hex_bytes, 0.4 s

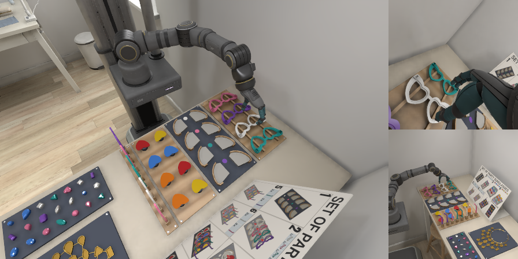R 205 518 428, 0 100 0, 59 0 -80, 65, tips 13 0 105, 20 76 106, 5 79 105. Base. Camera 1434, -1 82 57, 100 2 0

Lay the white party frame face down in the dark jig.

8627FF9BA7E680B8009F48018AE7FE7FF74D8047FF73B801800800800
